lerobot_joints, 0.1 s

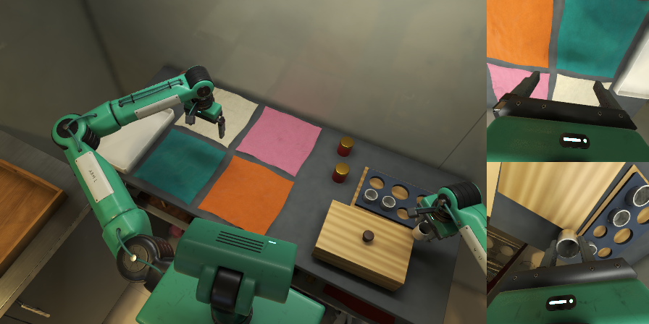R joints 100 63 -94 107 -84 94 -91, 549 -353 137, 0 0 -100, 71 71 0, 41. L joints 109 65 -98 105 100 -97 40, 544 384 187, 0 0 -100, 0 100 0, 110. Torso joints 526. Base. Camera -57 -93 1132, 48 27 -84, 48 -88 -1
{"right_j1.pos": 100.2, "right_j2.pos": 62.9, "right_j3.pos": -93.6, "right_j4.pos": 107.1, "right_j5.pos": -84.0, "right_j6.pos": 93.5, "right_j7.pos": -90.7, "right_grip.pos": 37, "left_j1.pos": 109.4, "left_j2.pos": 65.0, "left_j3.pos": -97.7, "left_j4.pos": 104.8, "left_j5.pos": 100.4, "left_j6.pos": -97.4, "left_j7.pos": 40.0, "left_grip.pos": 100, "t1.pos": 525.6, "forward.pos": 0.0, "left.pos": 0.0, "turn_left.pos": 0.0}

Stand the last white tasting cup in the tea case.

{"right_j1.pos": 101.0, "right_j2.pos": 57.5, "right_j3.pos": -95.2, "right_j4.pos": 100.9, "right_j5.pos": -83.8, "right_j6.pos": 92.3, "right_j7.pos": -91.7, "right_grip.pos": 32, "left_j1.pos": 109.5, "left_j2.pos": 65.0, "left_j3.pos": -97.6, "left_j4.pos": 104.8, "left_j5.pos": 100.6, "left_j6.pos": -97.6, "left_j7.pos": 40.0, "left_grip.pos": 100, "t1.pos": 523.7, "forward.pos": 0.0, "left.pos": 0.0, "turn_left.pos": 0.0}
